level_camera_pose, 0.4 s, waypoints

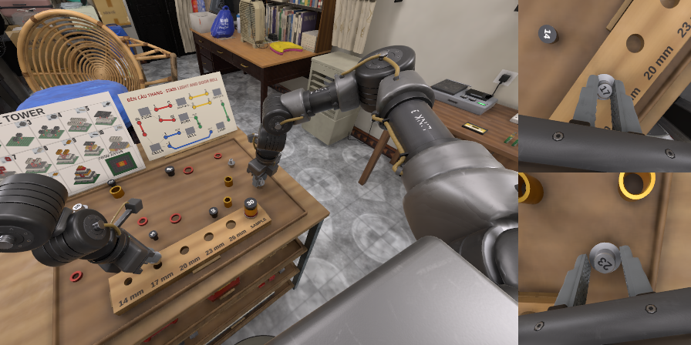R 2 551 513, -15 98 14, 67 0 74, 35. L -265 513 224, 17 95 27, 85 0 -53, 16. Base. Camera 595, 0 71 71, 100 0 0
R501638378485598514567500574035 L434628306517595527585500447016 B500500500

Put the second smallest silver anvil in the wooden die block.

L434629305517595526585500447000
